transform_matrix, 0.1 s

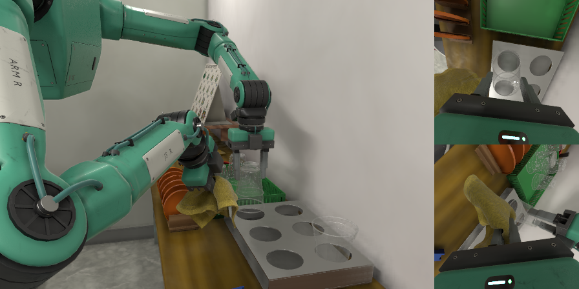R 427 -60 170, 40 54 -74, 24 72 65, 11. L 527 34 163, 0 -1 -100, 100 10 0, 59. Base. Camera 347 -817 452, 11 97 -23, 99 -11 0
right matrix: -0.884 0.240 0.400 0.427 0.439 0.719 0.539 -0.060 -0.159 0.652 -0.741 0.170; gripper: 0.011
left matrix: -0.099 0.995 -0.001 0.527 0.995 0.099 -0.008 0.034 -0.008 -0.002 -1.000 0.163; gripper: 0.059
base: 0.000 0.000 0.000

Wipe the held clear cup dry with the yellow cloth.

right matrix: -0.929 0.205 0.308 0.425 0.336 0.814 0.473 -0.066 -0.154 0.543 -0.826 0.169; gripper: 0.001
left matrix: -0.151 0.988 -0.033 0.526 0.988 0.150 -0.029 0.036 -0.024 -0.037 -0.999 0.176; gripper: 0.056
